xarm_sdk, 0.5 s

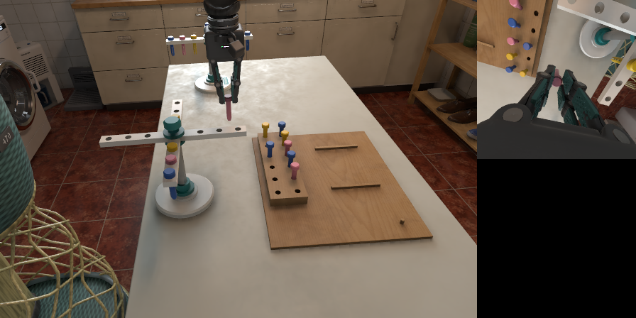R 661 115 213, 1 0 -100, -100 2 -1, 17. Base. Camera 624 -602 573, 6 78 -62, 99 -10 -2
arm.set_servo_cartesian([660.6, 114.7, 212.7, -179.3, 0.2, -91.0])
arm.set_gripper_position(129)
base.move(0.0, 0.0, 0.0)

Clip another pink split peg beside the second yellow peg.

arm.set_servo_cartesian([572.2, 98.1, 271.7, -179.7, -0.2, -90.2])
arm.set_gripper_position(1)
base.move(-0.1, 0.0, 0.0)
